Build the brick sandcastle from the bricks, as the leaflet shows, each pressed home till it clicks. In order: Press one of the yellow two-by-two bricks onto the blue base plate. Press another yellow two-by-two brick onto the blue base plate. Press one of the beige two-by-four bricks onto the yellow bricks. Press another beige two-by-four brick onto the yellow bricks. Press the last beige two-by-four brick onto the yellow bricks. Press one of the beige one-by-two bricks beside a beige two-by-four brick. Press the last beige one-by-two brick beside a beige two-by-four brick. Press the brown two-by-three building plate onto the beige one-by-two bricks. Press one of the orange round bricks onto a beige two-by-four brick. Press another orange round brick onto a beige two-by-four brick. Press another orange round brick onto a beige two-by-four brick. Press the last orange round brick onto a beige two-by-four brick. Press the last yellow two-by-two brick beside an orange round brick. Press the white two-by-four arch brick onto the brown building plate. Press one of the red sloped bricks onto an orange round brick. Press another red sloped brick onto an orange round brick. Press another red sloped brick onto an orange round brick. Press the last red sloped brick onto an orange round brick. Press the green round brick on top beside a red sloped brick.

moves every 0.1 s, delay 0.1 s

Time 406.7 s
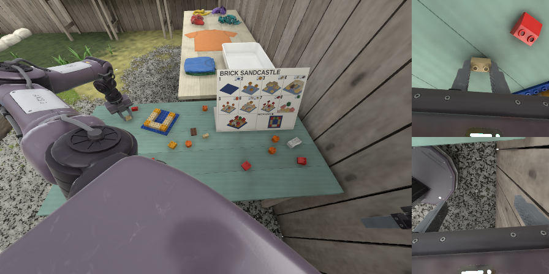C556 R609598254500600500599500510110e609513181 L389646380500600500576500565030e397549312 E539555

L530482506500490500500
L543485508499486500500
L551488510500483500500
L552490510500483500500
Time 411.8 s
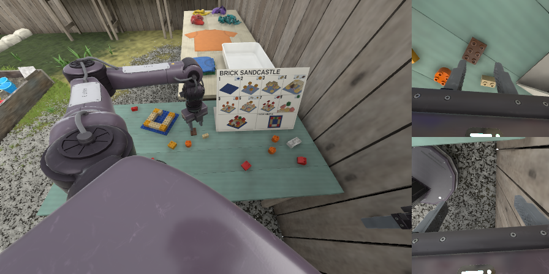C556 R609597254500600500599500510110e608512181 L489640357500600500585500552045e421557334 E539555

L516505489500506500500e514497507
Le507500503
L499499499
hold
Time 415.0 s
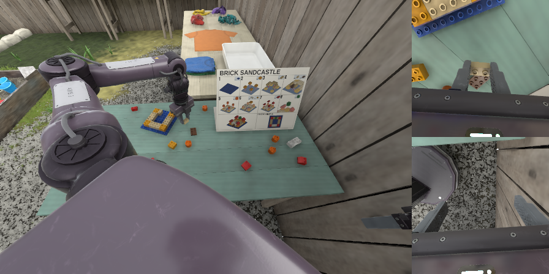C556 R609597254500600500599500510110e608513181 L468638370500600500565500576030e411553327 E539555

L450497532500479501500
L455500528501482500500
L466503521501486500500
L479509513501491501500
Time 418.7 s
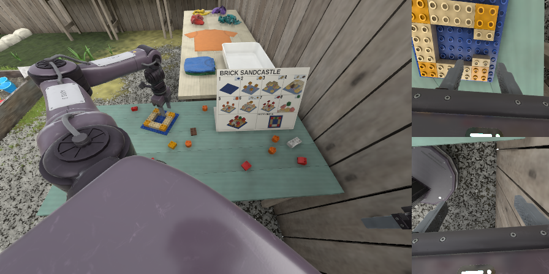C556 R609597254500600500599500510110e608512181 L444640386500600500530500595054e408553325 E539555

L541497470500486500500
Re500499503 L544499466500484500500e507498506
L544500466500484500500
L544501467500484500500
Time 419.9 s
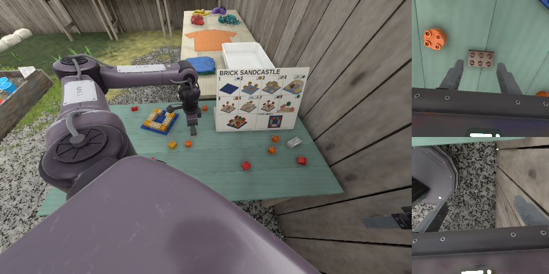C556 R609597254500600500599500510110e608512181 L481642359500600501483499599054e416554331 E539555

L500507499
L500513500
L500515500
L500513500
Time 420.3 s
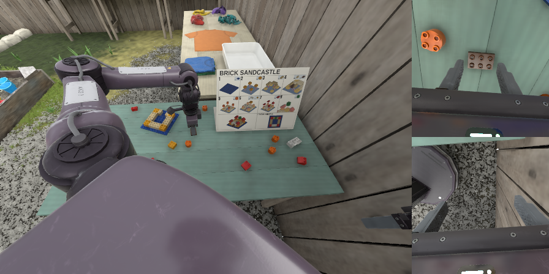C556 R609597254500600500599500510110e608512181 L481645359500600500483500599054e417555332 E539555

L500507499
hold
hold
hold
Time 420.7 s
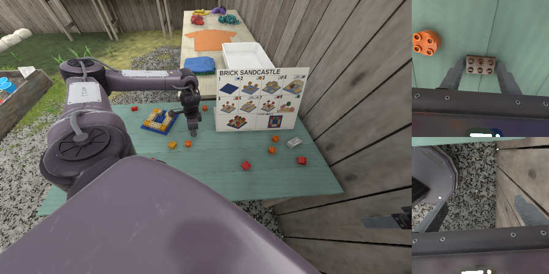C556 R609597254500600500599500510110e608512181 L482649359500600500483500599054e417556332 E539555

L499499499500500499460
L499499500500500500460
L500499499500500500460
hold
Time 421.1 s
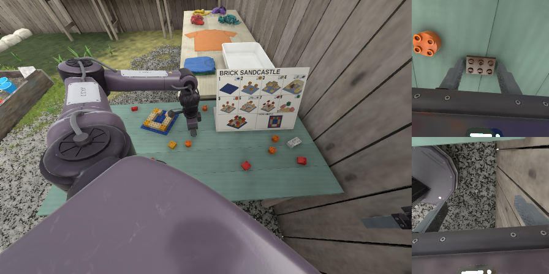C556 R609597254500600500599500510110e608512181 L481649359500600500483500599053e417556332 E539555

L500500499500500500460
hold
L499497499
L499492499
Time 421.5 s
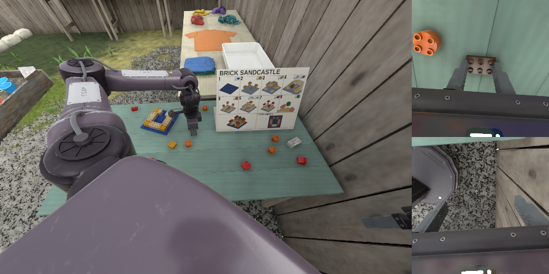C556 R609597254500600500599500510110e608512181 L481648359500600500484500599040e417556332 E539555

L494486504500502500500
L484483511500505500500
L472483520500509500500
L459485529500513500500
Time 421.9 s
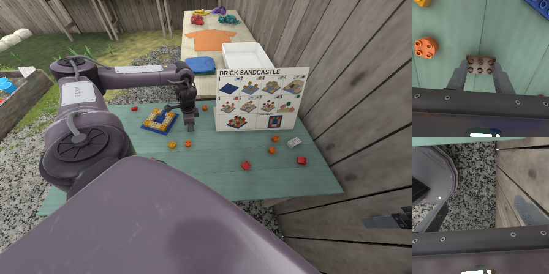C556 R609597254500600500599500510110e608512181 L476643362500600500489500599040e415555330 E539555

L452488535500515500500
L450491536500516500500
L451493536501516500500
L451496535501516501500
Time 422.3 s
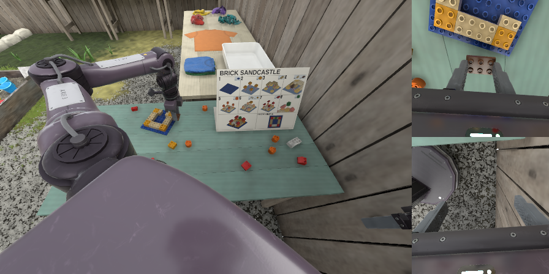C556 R609597254500600500599500510110e608512181 L456638378501600500512500599040e408553325 E539555

L456500531500514501500
L467506524500511500500
L480507515501507500500
L492503505501503501500
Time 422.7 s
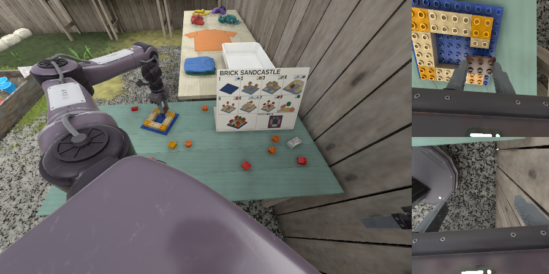C556 R609597254500600500599500510110e608512181 L439639390501600499530501595040e409553325 E539555

L499499499501501501500
hold
hold
hold
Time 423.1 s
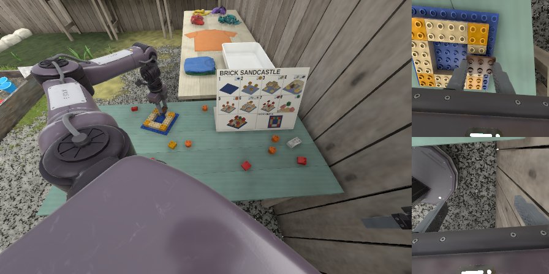C556 R609597254500600500599500510110e608512181 L438640391500600500532500595040e409553326 E539555

L501505499
L501510499
L501507498
L500502498
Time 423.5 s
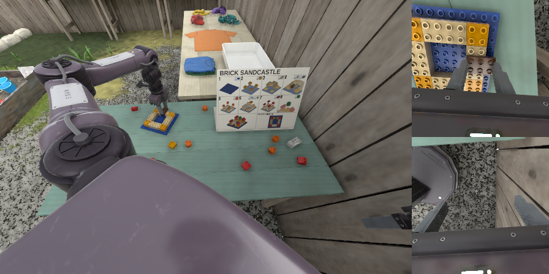C556 R609597254500600500599500510110e608512181 L438643391500600500532500595040e410554326 E539555

hold
hold
L500503499
L500508499
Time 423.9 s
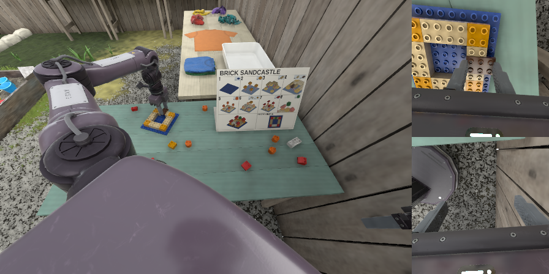C556 R609597254500600500599500510110e608512181 L438643391500600500532500595040e409554326 E539555

L500509499
L499506499
L499505499
L499508499
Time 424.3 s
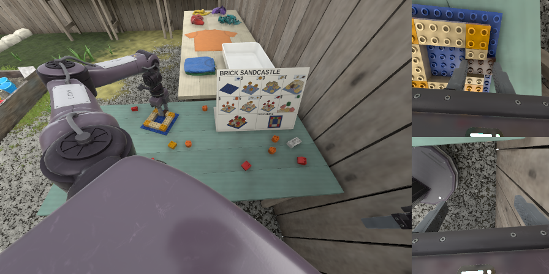C556 R609597255500600500599500510110e608512182 L438646391500600500532500595040e410555327 E539555

L499510499
L499511499
L499505499
R499499501 L499501499
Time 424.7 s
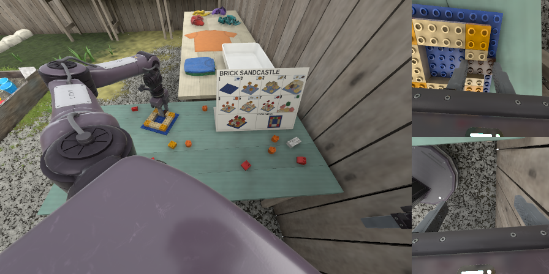C556 R609598255500600500599500510110e608513183 L438647392500600501532499595040e410555328 E539555

hold
hold
hold
hold
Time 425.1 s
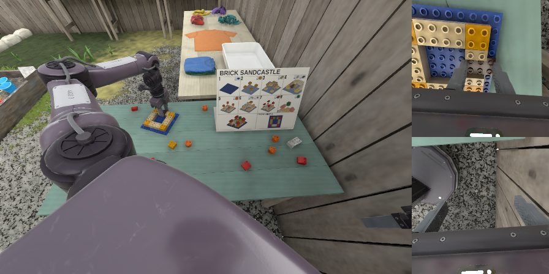C556 R609597255500600500599500510110e608512182 L438647391500600501532499595040e410555327 E539555

L499500499499500500514
L499499499
hold
L500499498500500500500
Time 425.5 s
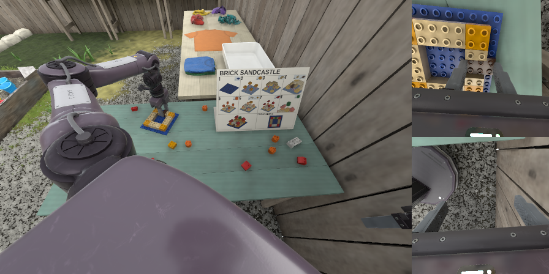C556 R609597255500600500599500510110e608512181 L438647391500600500532500595050e410555327 E539555

hold
hold
hold
L500497499
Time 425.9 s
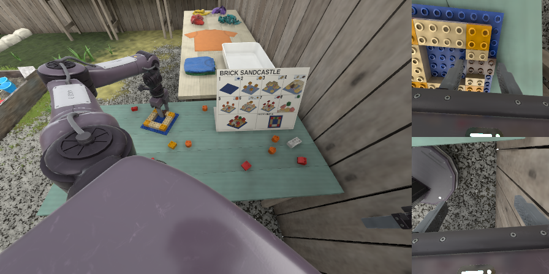C556 R609597255500600500599500510110e608512181 L438647391500600500532500595054e410555327 E539555

L500486499
L501476498
L507479488500501500500
L516487477500503500500
